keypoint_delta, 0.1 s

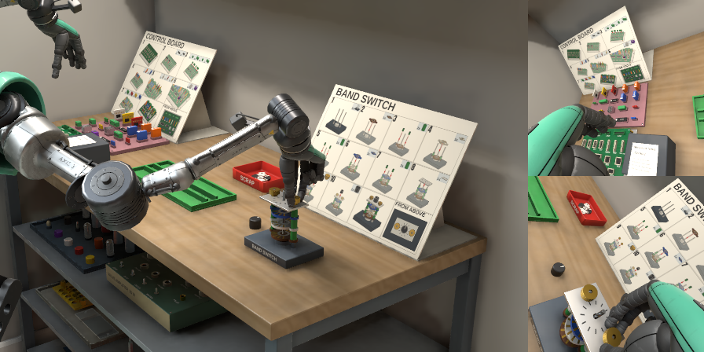R 64 552 1390, -1 100 0, 32 0 95, 16, tips 16 31 125, 23 62 125, 6 63 126, -10 40 66, -22 39 60. L -478 397 1845, 0 100 0, -32 0 -95, 96, tips 15 12 123, 21 -106 124, 4 -106 125, -13 -107 122, -28 -104 102. Base. Camera 1525, 0 34 94, 100 -1 0

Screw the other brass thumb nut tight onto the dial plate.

R499500500502500519499500484t500513496i500496498m500495497r500500497l501500498 L499500500 B500500500
